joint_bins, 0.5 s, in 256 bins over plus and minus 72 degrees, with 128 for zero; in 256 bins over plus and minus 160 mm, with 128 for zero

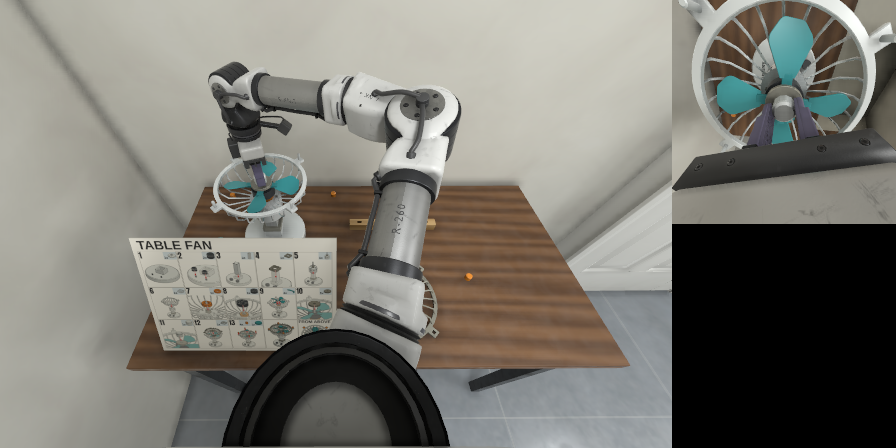R joints 25 107 -96 90 -73 84 134, 757 193 251, 0 0 -100, -94 -34 0, 29. Torso joints 678. Base. Head 0 52. Camera 245 0 703, 62 0 -78, 0 -100 0

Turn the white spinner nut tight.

128 128 128 128 128 128 126 92 128 128 128 128 128 128
